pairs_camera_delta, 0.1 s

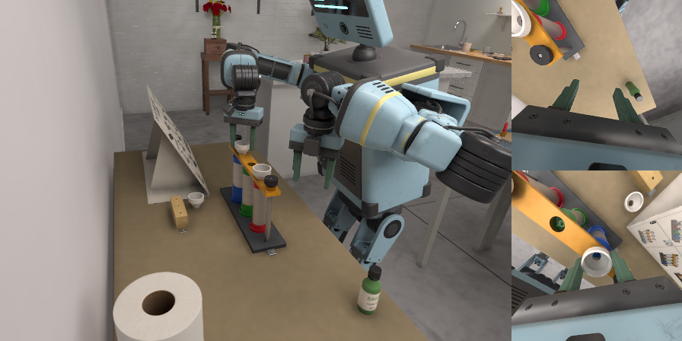R -41 -80 1081, -4 90 44, -96 -16 22, 49. L 130 20 801, -4 89 45, 90 22 -36, 63. Base. Camera 1513, 4 -89 -45

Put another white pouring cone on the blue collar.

R: position x=+0 y=+5 z=+2 grip=-4 | L: position x=+0 y=+0 z=+0 | base forward=+0 left=+0 turn_left=+0.0
